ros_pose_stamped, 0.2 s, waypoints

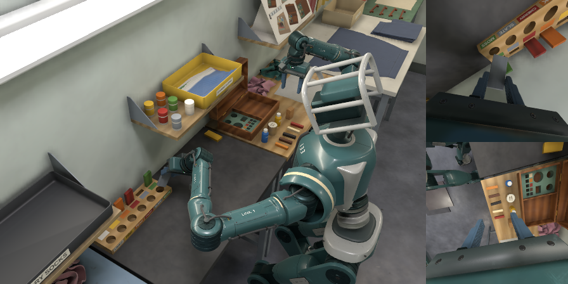R 311 -304 1082, 0 0 -100, 100 -1 0, 58. L 550 237 920, 71 0 -70, 50 70 51, 35. Base. Camera -134 1045 1958, 40 -65 -65, -85 -52 0
right_pose: {position: {x: 0.3109, y: -0.3038, z: 1.0815}, orientation: {x: 0.709, y: 0.705, z: -0.001, w: 0.002}}
right_gripper: {position: 0.0582}
left_pose: {position: {x: 0.5501, y: 0.2368, z: 0.9205}, orientation: {x: 0.359, y: 0.850, z: 0.151, w: 0.355}}
left_gripper: {position: 0.0348}
base: {forward: 0.0000, left: 0.0000, turn_left: 0.000}

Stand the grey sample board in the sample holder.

right_pose: {position: {x: 0.3111, y: -0.3038, z: 1.0815}, orientation: {x: 0.709, y: 0.705, z: -0.001, w: 0.003}}
left_pose: {position: {x: 0.5533, y: 0.2605, z: 0.9193}, orientation: {x: 0.292, y: 0.877, z: 0.124, w: 0.361}}
left_gripper: {position: 0.0238}
